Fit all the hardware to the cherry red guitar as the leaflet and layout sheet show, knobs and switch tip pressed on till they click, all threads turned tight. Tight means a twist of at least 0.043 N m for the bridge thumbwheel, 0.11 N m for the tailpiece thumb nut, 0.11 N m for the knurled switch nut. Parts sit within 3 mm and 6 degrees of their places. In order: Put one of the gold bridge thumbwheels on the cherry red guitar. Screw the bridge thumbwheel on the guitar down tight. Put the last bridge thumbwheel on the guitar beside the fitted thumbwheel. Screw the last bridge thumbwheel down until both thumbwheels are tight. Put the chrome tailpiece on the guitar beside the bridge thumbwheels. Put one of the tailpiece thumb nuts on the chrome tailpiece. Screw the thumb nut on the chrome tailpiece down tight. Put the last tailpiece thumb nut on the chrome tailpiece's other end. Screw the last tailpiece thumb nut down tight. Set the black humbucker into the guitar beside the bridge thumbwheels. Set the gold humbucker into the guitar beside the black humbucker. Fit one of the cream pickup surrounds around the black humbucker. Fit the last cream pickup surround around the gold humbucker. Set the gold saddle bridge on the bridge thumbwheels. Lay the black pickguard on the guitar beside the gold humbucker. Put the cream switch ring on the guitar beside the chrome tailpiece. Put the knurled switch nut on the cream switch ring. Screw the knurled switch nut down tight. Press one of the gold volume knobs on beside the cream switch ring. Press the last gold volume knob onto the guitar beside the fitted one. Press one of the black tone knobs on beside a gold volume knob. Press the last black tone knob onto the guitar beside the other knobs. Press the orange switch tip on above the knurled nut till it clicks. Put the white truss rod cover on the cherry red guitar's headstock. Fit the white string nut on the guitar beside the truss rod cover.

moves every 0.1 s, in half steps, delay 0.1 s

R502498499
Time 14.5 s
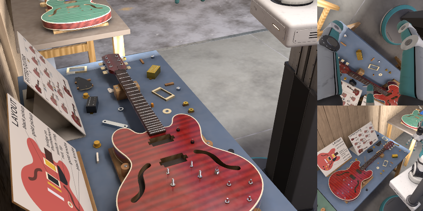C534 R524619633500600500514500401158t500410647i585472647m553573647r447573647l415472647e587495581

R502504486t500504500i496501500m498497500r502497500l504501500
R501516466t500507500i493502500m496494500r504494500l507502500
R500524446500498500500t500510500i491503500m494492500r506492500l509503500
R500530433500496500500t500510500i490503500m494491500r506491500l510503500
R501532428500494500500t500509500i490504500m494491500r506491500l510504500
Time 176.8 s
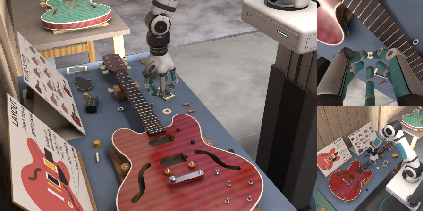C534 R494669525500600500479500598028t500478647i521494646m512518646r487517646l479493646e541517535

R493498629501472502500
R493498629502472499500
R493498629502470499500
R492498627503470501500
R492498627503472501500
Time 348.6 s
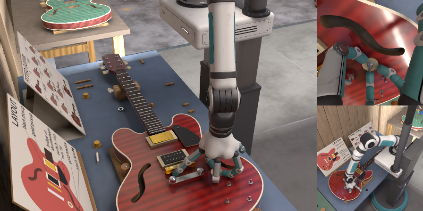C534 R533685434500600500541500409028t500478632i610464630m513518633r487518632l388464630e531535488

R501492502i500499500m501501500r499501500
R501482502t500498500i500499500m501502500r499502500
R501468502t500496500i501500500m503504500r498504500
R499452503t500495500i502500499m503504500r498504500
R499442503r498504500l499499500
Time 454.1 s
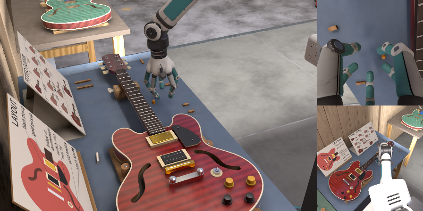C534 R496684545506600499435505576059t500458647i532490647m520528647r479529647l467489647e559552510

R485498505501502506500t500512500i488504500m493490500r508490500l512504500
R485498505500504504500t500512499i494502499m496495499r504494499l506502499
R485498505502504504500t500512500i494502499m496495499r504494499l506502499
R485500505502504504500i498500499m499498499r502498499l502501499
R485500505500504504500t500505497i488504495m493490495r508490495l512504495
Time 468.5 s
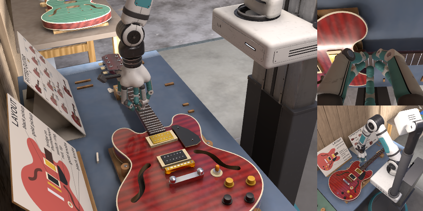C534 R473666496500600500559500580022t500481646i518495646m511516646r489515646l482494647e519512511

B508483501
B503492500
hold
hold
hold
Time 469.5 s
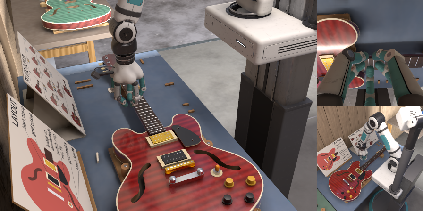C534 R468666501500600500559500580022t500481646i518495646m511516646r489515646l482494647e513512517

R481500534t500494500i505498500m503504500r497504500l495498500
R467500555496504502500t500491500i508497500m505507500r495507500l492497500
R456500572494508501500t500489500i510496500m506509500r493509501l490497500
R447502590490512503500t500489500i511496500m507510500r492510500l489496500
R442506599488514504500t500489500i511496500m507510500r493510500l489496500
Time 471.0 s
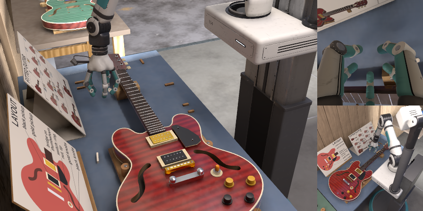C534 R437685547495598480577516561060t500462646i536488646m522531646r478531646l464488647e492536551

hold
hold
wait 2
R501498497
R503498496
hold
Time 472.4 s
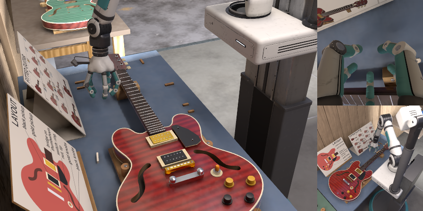C534 R438685547495598480578516561070t500461646i537488646m531543648r478531646l463488647e492536550

Rm510514499
Rm510514498
Rm510514497
Rm510514496
Rm510514495
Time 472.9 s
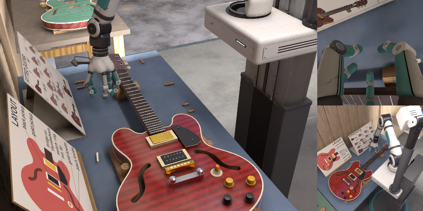C534 R438685547495598480578516561087t500461646i537488646m545562647r478531646l463488647e492536550

Rm510514493
Rm510513492
Rm500499502
Rm505506497
Rm506508495
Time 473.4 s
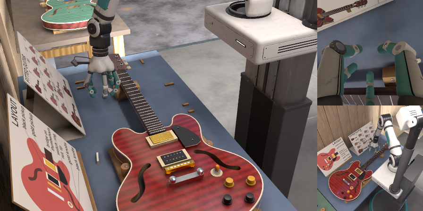C534 R438685547495598480578516561102t500461646i537488646m559580639r478531646l463488647e492536550

Rm508512492
Rm507510493
Rm505507495
Rm504506495
hold
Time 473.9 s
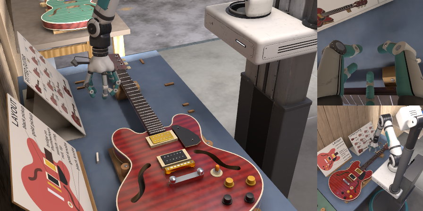C534 R438685547495598480578516561111t500461646i537488646m566591633r478531646l463488647e492536550

hold
Rm501501499
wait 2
R503508501498500501500
R503520501
R503528501
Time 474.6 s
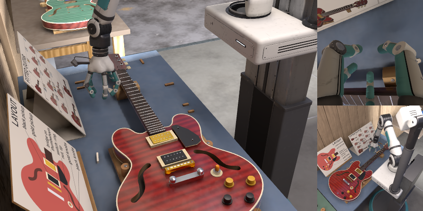C534 R438686547495598480578517561114t500461646i537488646m569595629r478531646l463488647e491536551

R502530499
R503528501
R503522501
R504514504
R505506509
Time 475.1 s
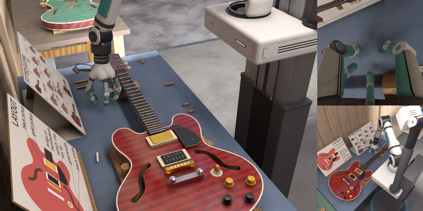C534 R438694547495598479578517561114t500461646i537488646m569595629r478531646l463488647e489542551

R505504509
R502506504
R496504497
R490500494
R484496490
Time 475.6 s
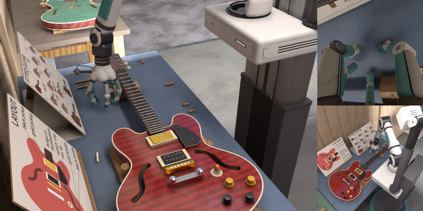C534 R438696548495598479578517561114t500461646i537488646m569595629r478531646l463488647e488544552

R478496487
R474498484
R474498484
R474498484
R472498485
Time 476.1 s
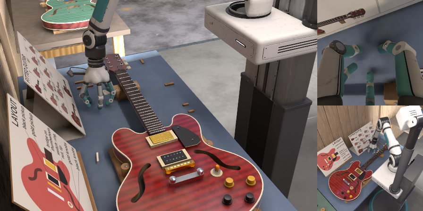C534 R431696544495598480578517561114t500461646i537488646m569595629r478531646l463488647e487547550

R472498485
R477498485
R482498487
R485496492
R494486496
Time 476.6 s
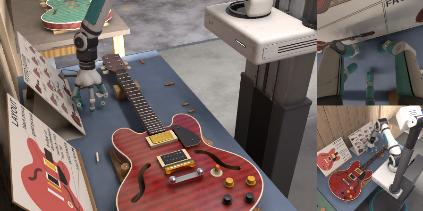C534 R424696540495598480578517561114t500461646i537488646m569595629r478531646l463488647e485550547

R499476498
R502466499
R503462501
R503464501500498500500
R503470501
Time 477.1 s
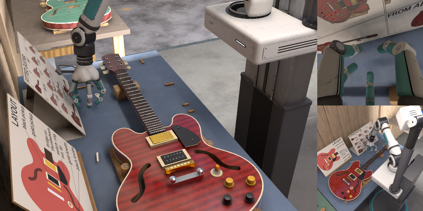C534 R423689540494598479578517561114t500461646i537488646m569595629r478531646l463488647e487545546

R502480499
hold
hold
hold
R502486504t500503500i497501500m482475518r502498500l504501500
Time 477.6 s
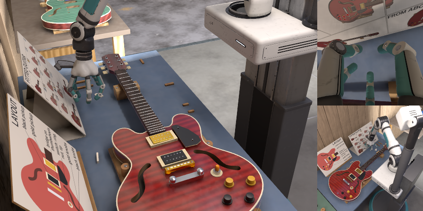C534 R423685540495598480577517561114t500461646i537488646m569595629r478531646l463488647e488542546

R503474505t500506500i494502500m480472518r502496500l505501500
R504474507501498502500t500509500m480472514
R506484508501494502500t500504500m487482505r502496500l505502500
R505490509501490502500t500504500i496501500m492488501r503497500l505502500
R504490512503486501500t500502500i496501500m493491500r503497500
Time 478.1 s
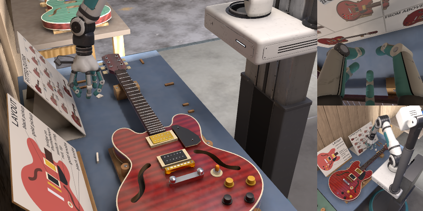C534 R424681541494598480575518564080t500468646i531490646m547564646r480527646l469490647e489539547

R504492512504482503500m493491500r502497500l503501500
R506492512504478504500m493491500
R506494512504474504500t500501500m493490500
R506494512506470504500m493490500
R505496511506470504500m493490500
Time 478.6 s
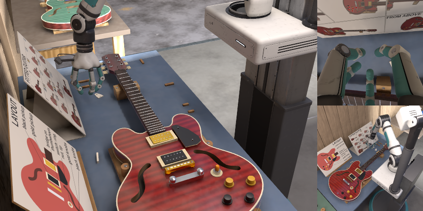C534 R425679545495598482560517578065t500471646i528491646m537551646r483523646l472491647e490538547

R505496511504470504500m493490500
R505496513504468504500m493490500
R505494513506468504500m493490500
R505496513506468504500m493490500
R506496512504470504500m493490500
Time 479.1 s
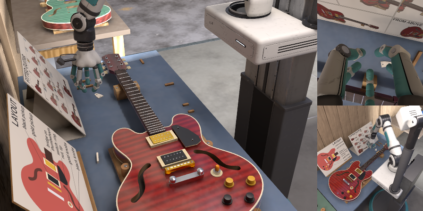C534 R425679548496599486535514593053t500471646i527491646m527537647r483523646l472491647e491537548

R506498512504470504500m493491500
R505498513505468502500
R506498512505468502500t500504499i494502498m498497498r504495498l506502498
R506498512505468502500t500500501i500500501m499499500r501500500l500499500
R505498513505470502500t500499500i501500500m498497500r500501500l499500500
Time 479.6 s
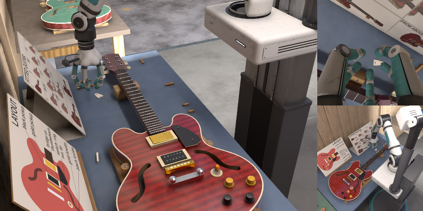C534 R426679551497599489506511599042t500473646i525492646m519526646r484521646l475492646e491537549

R505498513505470502500i503499501
R506498512505468502500t500499500
R506498512505468502500
R506500512504470503500
R505500513503468501500
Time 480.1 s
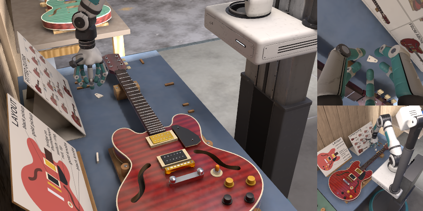C534 R427679555498600493477506597043t500471646i527491646m517524646r483523646l472491646e491536549

R506500512504468500500
R506500512504468500500
R506502512504468500500
R506502512504470500500
R504502512504472500500
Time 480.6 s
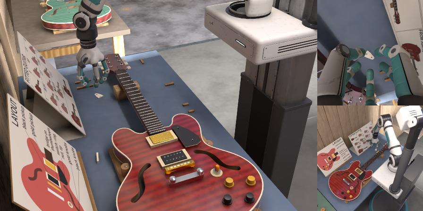C534 R428680559499600496450503586042t500471647i527491646m517524646r483523646l472491646e491537550

R504502512504472500500
R506504512504476500500
R505506511503482501500
R505508511502486499500
R505508511502490499500
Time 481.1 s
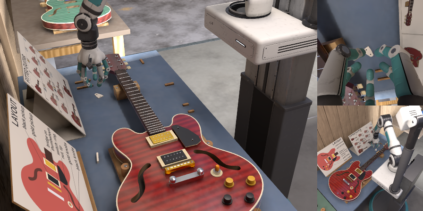C534 R429681562500600499432500573042t500471647i527491646m517524646r483523646l472491646e491538551

R505514511500494500500
R506522512
R505532509
R504538504
R503526501
